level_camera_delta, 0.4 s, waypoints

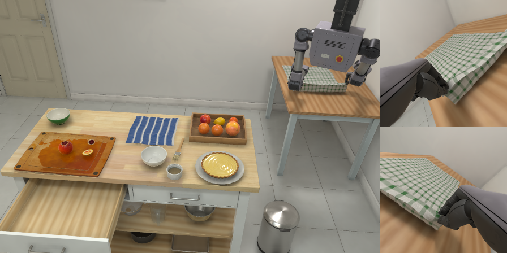R 1380 1342 2548, -15 99 7, -12 -9 99, 0, tips 14 39 125, 21 51 126, 5 50 124, -12 43 56, -28 40 51. L 958 1342 2557, 14 99 5, -32 9 -94, 0, tips 12 -46 123, 21 -50 125, 5 -60 123, -12 -43 56, -28 -40 50. Base. Camera 1452, 1 58 81, 100 -2 0

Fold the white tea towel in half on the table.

R500500500t504523491i499487495m500494497r500499500l500500500 L500500500500500500500t506480491i499513494m500503499r500500500l501502501 B502501500
